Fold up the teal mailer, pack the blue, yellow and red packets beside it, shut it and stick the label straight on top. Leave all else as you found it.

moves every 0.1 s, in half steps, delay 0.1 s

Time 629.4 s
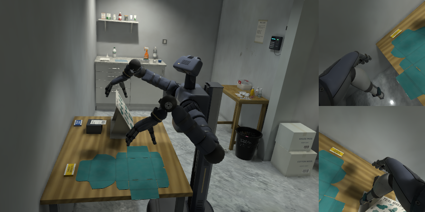C520 R441617611500600500400500492096t515488623i521606624m504606625r487607622l472604602e468593691 L489633497500600500600500508096t515512623i521394624m504394625r487393622l472396602e571638491

hold
L502498501
hold
B500500493
B499500482
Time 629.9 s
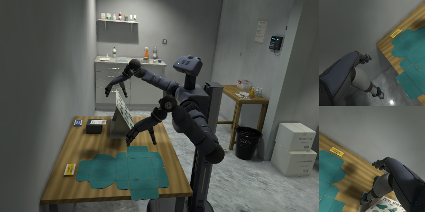C520 R441617611500600500400500492096t515488623i521606624m504606625r487607622l472604602e468593691 L489633497500600500600500508096t515512623i521394624m504394625r487393622l472396602e571638491

R499500502 B498500468
R499500506 L498498504 B497500455
B496500444
L498498504 B496500436
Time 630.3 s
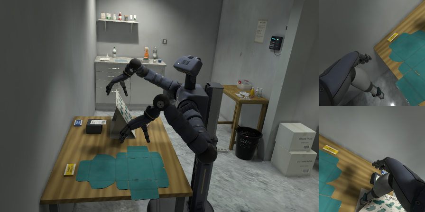C520 R440617622500600500400500500096t515488623i521606624m504606625r487607622l472604602e474593699 L479633503500600500600500500096t515512623i521394624m504394625r487393622l472396602e560638491

B495500430
L499500502 B495500425
B495500422
R503498504 L501498503 B495500423
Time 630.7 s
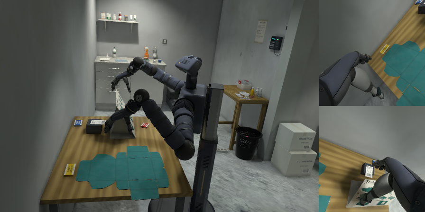C520 R444617648500600500402500520096t515488623i521606624m504606625r487607622l472604602e493593716 L457633524500600500598500480096t515512623i521394624m504394625r487393622l472396602e535638495

B495500426
B496500430
B496500437
R499500497 B496500447
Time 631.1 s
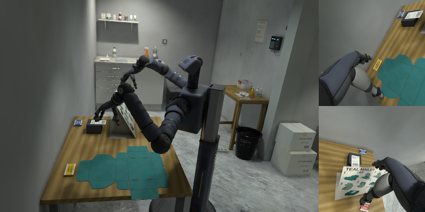C520 R454616675500600500409500541096t515488623i521606624m504606625r487607622l472604602e516593730 L439633551500600500591500459096t515512623i521394624m504394625r487393622l472396602e508638505

L501500498 B497500458
L502500496 B498500470
R499500497 L500500496 B499500484
R497500496 L500500496 B497500494
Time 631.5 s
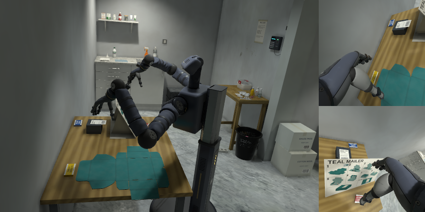C520 R462616689500600500415500553096t515488623i521606624m504606625r487607622l472604602e531593736 L432633568500600500585500447096t515512623i521394624m504394625r487393622l472396602e494638514

B488500494
B475500487
B461501478
B450501472
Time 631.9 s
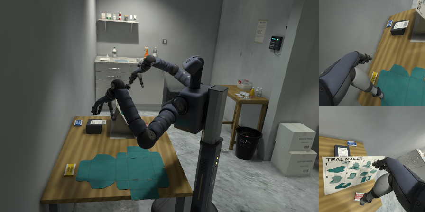C520 R466617689501600500416501555096t515488623i521606624m504606625r487607622l472604602e538593734 L433634569501600500583499445096t515512623i521394624m504394625r487393622l472396602e495638513

L509494500 B442502469
R505498498 B438502467
B437502466
B441502470
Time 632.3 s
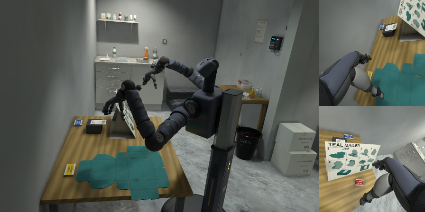C520 R493616685500600500422500562096t515488623i521606624m504606625r487607622l472604602e567593723 L449633568500600500578500438096t515512623i521394624m504394625r487393622l472396602e505638507

B448502473
B458501478
B470501486
R492504502 L495504502 B484500493
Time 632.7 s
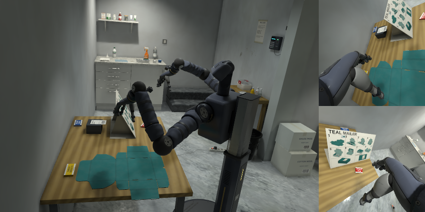C520 R517616678500600500427500569096t515488623i521606624m504606625r487607622l472604602e594593711 L464632565500600500573500431096t515512623i521394624m504394625r487393622l472396602e513638501

B496500501
B501500511
B501500522
B500500533
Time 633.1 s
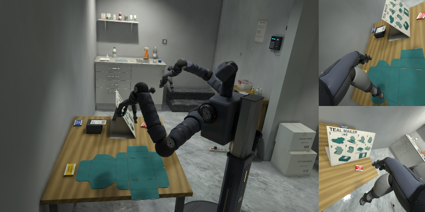C520 R519617676500600500427500569096t515488623i521606624m504606625r487607622l472604602e597593708 L466633563500600500573500431096t515512623i521394624m504394625r487393622l472396602e516638498

R504496493 L504498493 B500500542
B500500551
R498500499 L499500497 B500500559
R497500501 B500500566
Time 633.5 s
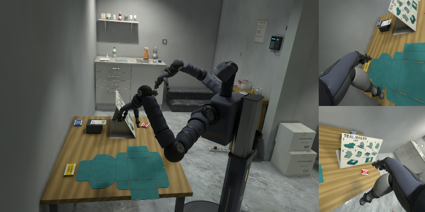C520 R510616663500600500420500560096t515488623i521606624m504606625r487607622l472604602e583593705 L471633545500600500580500440096t515512623i521394624m504394625r487393622l472396602e528638487

B500500572
B500500577
L504500497 B500500580
B500500581
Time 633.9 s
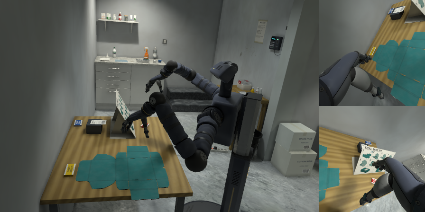C520 R497617640500600500409500542096t515488623i521606624m504606625r487607622l472604602e560593695 L483633516500600500591500458096t515512623i521394624m504394625r487393622l472396602e552638471

R500500500 B500500582
B500500581
B500500578
B500500574
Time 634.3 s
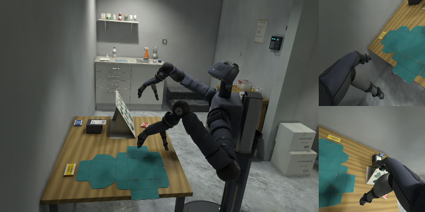C520 R489617610500600500402500519096t515488623i521606624m504606625r487607622l472604602e537593679 L506633487500600500598500481096t515512623i521394624m504394625r487393622l472396602e583638459

B500500569
L499498502 B500500563
R501500503 B500500554
B500500545
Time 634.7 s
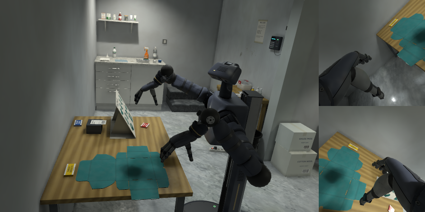C520 R489617583500600500400500498096t515488623i521606624m504606625r487607622l472604602e521593661 L530633466500600500600500502096t515512623i521394624m504394625r487393622l472396602e611638456

L499500502 B500500536
R498500504 L498500504 B500500527
B500500516
R500500504 L496498503
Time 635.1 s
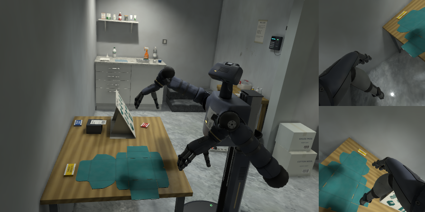C520 R491617569500600500401500487096t515488623i521606624m504606625r487607622l472604602e514593650 L545633457500600500599500513096t515512623i521394624m504394625r487393622l472396602e627638456

R500500504
hold
hold
hold
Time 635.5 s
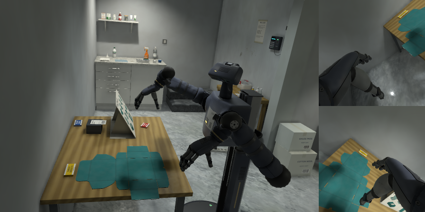C520 R491617569500600500401500486096t515488623i521606624m504606625r487607622l472604602e513593649 L546633457500600500599500514096t515512623i521394624m504394625r487393622l472396602e628638456

hold
Lm500503500
Li498500500m500520498r500513502l500503502
Li496500500m500547483r501546492l502524507
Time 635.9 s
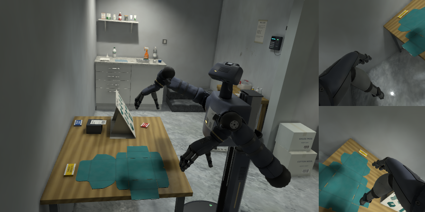C520 R491617568500600500401500486096t515488623i521606624m504606625r487607622l472604602e513593649 L546633457500600500599500514096t515512623i521394624m504394625r487393622l472396602e628638456

Li495500500m502556459r502561468l506556494
Lm502540454r502551450l507562465
Li498500500m502517466r501521455l504540454
Lr501505474l502511463
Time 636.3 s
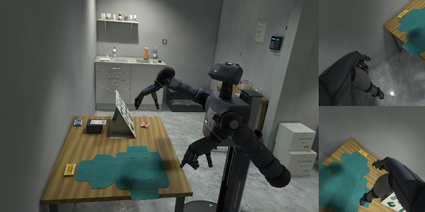C520 R491617568500600500401500486096t515488623i521606624m504606625r487607622l472604602e513593649 L546633457500600500599500514073t515512623i516395624m505453589r489455593l477451597e628638456

Ll501499487
Lm500500499l500498496
Rm500497500 Lr500500498l500499498
Ri498500500m500480498r500487501l500497502 Ll500500498
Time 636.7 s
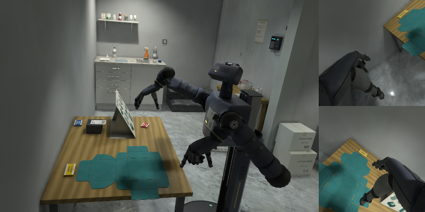C520 R491617568500600500401500486096t515488623i521606624m504606625r487607622l472604602e513593649 L546633457500600500599500514072t515512623i516395624m506457575r490460567l479461562e628638456

Ri496500500m500453483r500460494l502476507
Ri495500500m502444459r502439468l506444494
Rm502459454r503448451l507438465
Ri498500500m502483466r502474452l505461454
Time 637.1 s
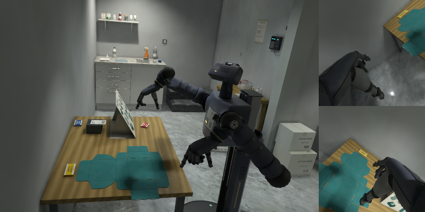C520 R491617568500600500401500486076t515488623i517605624m505552598r488553605l475563606e513593649 L546633457500600500599500514072t515512623i516395624m506457575r490460566l479461560e628638456

Rr501495473l502489463
Rr500500490l500500487
Rl501500497
Rr500500499l501500498
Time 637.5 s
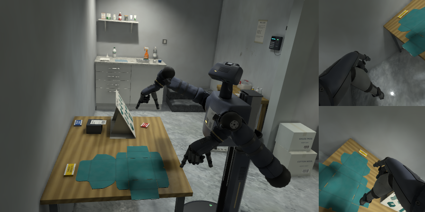C520 R491617568500600500401500486072t515488623i516605624m506543575r490540567l479538562e513593649 L546633457500600500599500514072t515512623i516395624m506457575r490460566l479461560e628638456

Rl501500498 L499502502500502500500
L495506504500504500500
Rl500501499 L490510506500506500500
L488514510501508498500e494506499
L484518512501510498500e489510499
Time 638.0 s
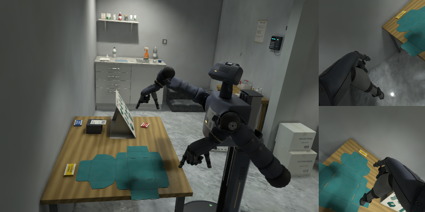C520 R491617568500600500401500486072t515488623i516605624m506543575r490540566l479538560e513593649 L544634458500600500599500511072t515512623i516395624m506457575r490460566l479461560e628638456

L481522515503514499500e491512500
L479526518502516501500e493512501
L477530522502518501500e493514501
L475532525503520499500e485510499
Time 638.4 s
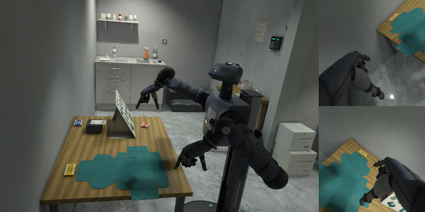C520 R491617568500600500401500486072t515488623i516605624m506543575r490540566l479539560e513593649 L540639461501600501600499500072t515512623i516395624m506457575r490460566l479461560e626640456

L472534528503520499500e485512499
L469538533502522501500e482514500
L469540538504524502500e484514500
L468540542504526502500e479514500
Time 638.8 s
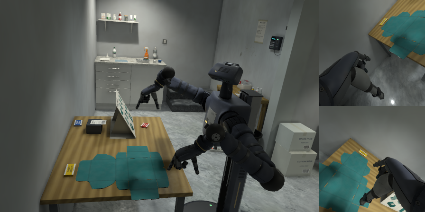C520 R491617568500600500401500486072t515488623i516605624m506543575r490540566l479539560e513593649 L534647468502600503599499484072t515512623i516395624m506457575r490460566l479461560e622642456

L468542544504528502500e475514500
L467544548504530502500e475516500
L468544551504530505500e477514501
L470542556504528505500e477514501
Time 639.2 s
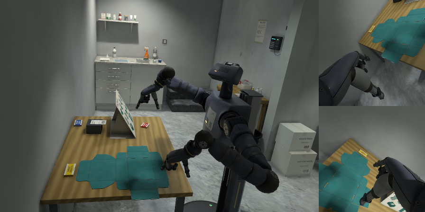C520 R491617568500600500401500486072t515488623i516605624m506543575r490540566l479539560e513593649 L527656477502600505593500464072t515512623i516395624m506457575r490460566l479461560e618645455

L473544558504528505500e477512501
L474544561503530504500e472512501
L476544562503530504500
L479540561504530505500
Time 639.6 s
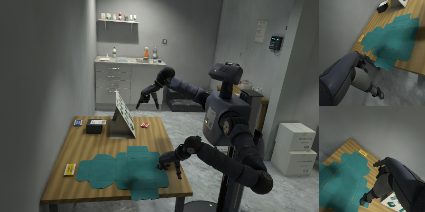C520 R491616568500600500401500486072t515488623i516605624m506543575r490540566l479539560e513593649 L521666490500600507583503445072t515512623i516394624m506457575r490460566l479461560e612647455

L483540561504528505500e472508501
L486540560503528506500e475502500
L490540558502526505500e475500500
L492538557503526504500e473496499
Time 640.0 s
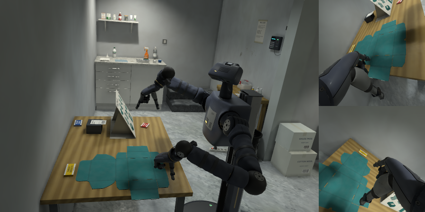C520 R491617568500600500401500486072t515488623i516605624m506543575r490540566l479539560e513593649 L517674503499600509569507428072t515512623i516394624m506457575r490460566l479461560e606648456

L494536554503524504500e476494498
L497534548502522505500e479496500
L501532546502522505500e479498500
L504530543503520504500e479496500
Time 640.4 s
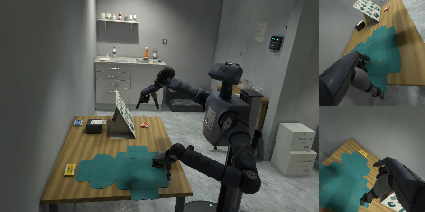C520 R491617568500600500401500486072t515488623i516605624m506543575r490540566l479539560e513593649 L516682514497599510555510417072t515512623i516394624m506457575r490460566l479461560e600648456

L504530539501518503500e482494500
L504528534501516503500e484494500
L505524530501514503500e484492500
L507522524501512503500e487492500
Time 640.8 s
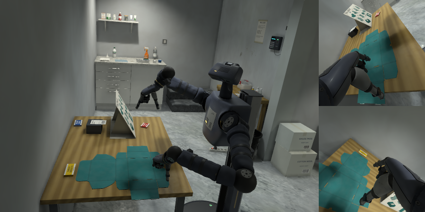C520 R491617568500600500401500486072t515488623i516605624m506543575r490540566l479539560e513593649 L517688522497599511544512411072t515512623i516394624m506457575r490460566l479461560e596647456

L508520520501510503500e489490499
L507518517499510502500e491496500
L504514514499508502500e490496502
L505512512500506500500e493498501
